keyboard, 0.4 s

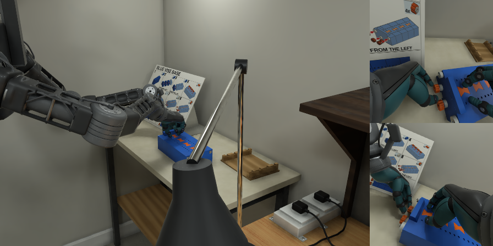R -46 517 1292, 5 95 32, 85 -21 48, 19, tips 16 30 125, 24 64 125, 6 64 125, -10 40 66. L -64 566 1373, 1 68 -73, -78 -45 -43, 15, tips 15 -26 124, 17 -68 125, 7 -43 74, -10 -40 66. Base. Camera 595, 0 34 94, 100 0 0

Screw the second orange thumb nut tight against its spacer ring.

R> z9 thumb -1 -1 -1 L> d7 f1 s10 x1
